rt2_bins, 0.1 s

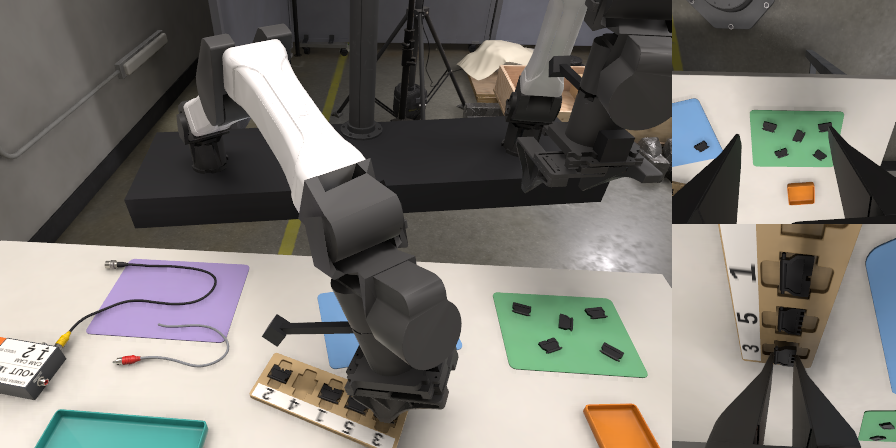R 552 -42 24, 23 34 -91, -88 47 -4, 17. L 334 213 168, 3 1 -100, 4 100 1, 75. Camera 813 -111 513, -77 5 -64, 7 100 -1

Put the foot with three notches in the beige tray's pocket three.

0 129 128 128 128 127 129 202 128 128 128 128 128 128 0
